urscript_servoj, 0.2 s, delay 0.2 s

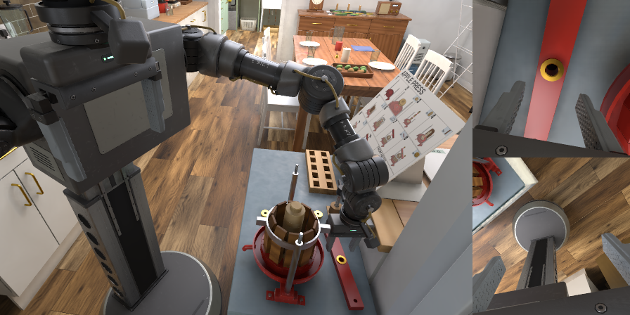R joints 143 31 -89 126 -84 53 -172, 342 -184 1316, 0 0 -100, 0 -100 0, 110. L joints 84 15 -126 59 -53 13 -97, 617 239 815, 0 0 -100, -84 -54 0, 58. Torso joints 801. Base. Camera 607 -345 1502, -42 68 -60, 85 53 1
servoj([2.5009, 0.5352, -1.5619, 2.1909, -1.4607, 0.9284, -2.9961]) # right
rq_move(0) # right
servoj([1.4591, 0.2614, -2.2070, 1.0317, -0.9284, 0.2285, -1.6918]) # left
rq_move(120) # left
set_torso([0.801])
set_base([0.000, 0.000, 0.0000])

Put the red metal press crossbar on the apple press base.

servoj([1.4411, 0.2520, -2.2108, 1.0086, -0.9147, 0.2259, -1.6950]) # left
set_base([0.000, 0.000, 0.0003])
